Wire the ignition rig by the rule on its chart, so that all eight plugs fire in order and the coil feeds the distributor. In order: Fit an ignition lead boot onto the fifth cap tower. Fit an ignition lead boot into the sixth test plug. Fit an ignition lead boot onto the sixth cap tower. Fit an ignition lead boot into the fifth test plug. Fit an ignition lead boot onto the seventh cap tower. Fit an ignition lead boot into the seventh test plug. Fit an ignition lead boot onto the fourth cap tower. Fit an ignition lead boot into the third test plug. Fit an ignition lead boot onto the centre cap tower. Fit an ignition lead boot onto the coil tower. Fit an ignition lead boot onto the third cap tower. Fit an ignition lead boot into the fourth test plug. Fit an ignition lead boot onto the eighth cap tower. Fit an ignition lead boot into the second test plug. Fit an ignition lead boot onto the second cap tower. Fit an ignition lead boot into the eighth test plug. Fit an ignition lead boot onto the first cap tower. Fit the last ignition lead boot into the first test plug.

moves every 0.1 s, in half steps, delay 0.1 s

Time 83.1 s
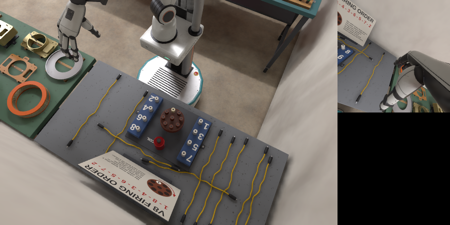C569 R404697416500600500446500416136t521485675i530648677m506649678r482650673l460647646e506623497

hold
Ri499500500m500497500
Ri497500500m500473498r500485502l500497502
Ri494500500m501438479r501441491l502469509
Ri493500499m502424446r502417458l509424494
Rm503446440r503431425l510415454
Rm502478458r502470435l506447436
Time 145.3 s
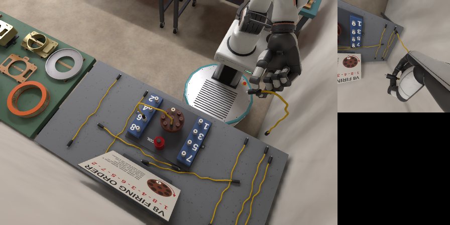C569 R571657326445524420566571476001t525550654i526581657m509564589r486561579l469559572e614614481

R467628497498516482500
R466624510499506489500
R463606520502498491500
R456582522502494491500
R446566521501492487500
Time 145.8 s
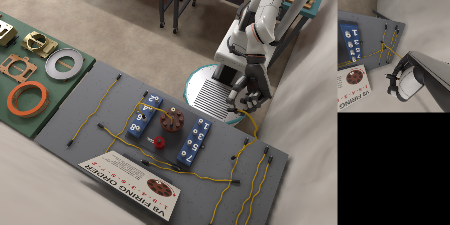C569 R562688328442531425573562470001t525550654i526581657m509564589r486561579l469559572e614612473

R432558522501488482500t503512495i502488493m500500499
R420550522498484479500t503507498i502492496r499501499
R412546522496482475500t503508497i502491495
R404548526495482473500t502510496i502489494
R404550526495482473500t502512495i502488493
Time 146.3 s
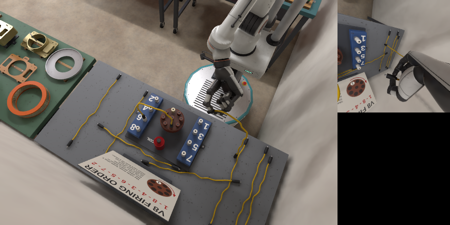C569 R546702332458538418585548479002t526550654i526581657m509564588r485562579l469559572e607610457

R406550526497482473500t502514494i503486492m500500501
R411548524497482473500t502516493i503485491
R415548525497484476500r500499500
R418548525497484476500
R420548522497484476500
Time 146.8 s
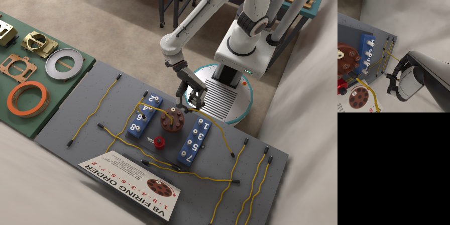C569 R520715339486542410598521495001t526550654i526581656m509564589r485561579l469559572e569621437

R422554521498484479500
R426558516498486482500
R430560515498488482500
R441566503499492486500
R456568492500496492500
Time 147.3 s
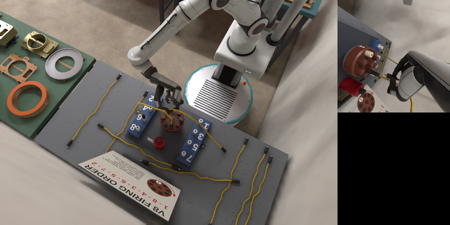C569 R502728343507541409600503509001t526550654i526581656m509564589r485561579l469559572e545641431

R478550483
R493528480
R502512486
hold
Rt503513494i503486492r500501500
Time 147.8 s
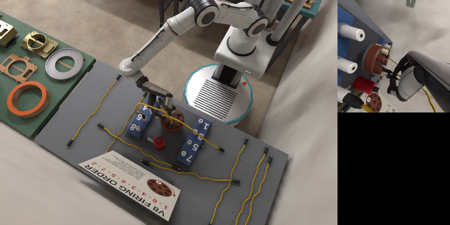C569 R495740339510540409599499511001t526550654i526581656m509564589r485561579l469559572e537655427

Rt502509496i502490495m500500499r500501499
Rt501506498i501493497
Ri501493496
R503498500
hold
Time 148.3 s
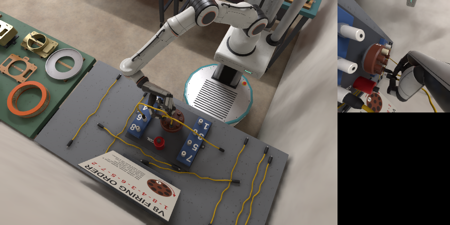C569 R495740339510540409599500510002t526549655i526581657m509564588r486562579l469559572e537654427

R503498500
hold
hold
hold
hold
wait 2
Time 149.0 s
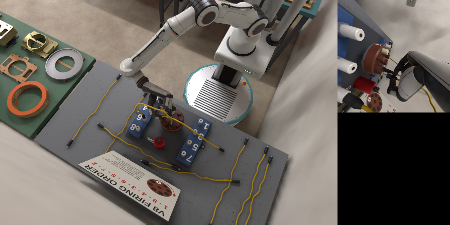C569 R496740339510540409599500510002t526549655i526581657m509564588r486562579l469559572e537654427

hold
hold
hold
hold
hold
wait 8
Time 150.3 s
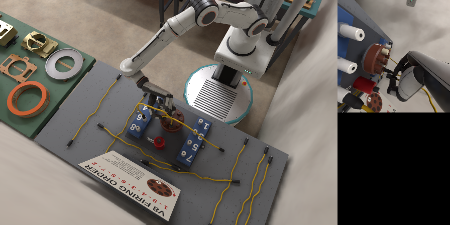C569 R495740339510540409599500510002t526549655i526581657m509564588r486562579l469559572e537654427

hold
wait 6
R507502498
R511506494
R512512492
R511516494
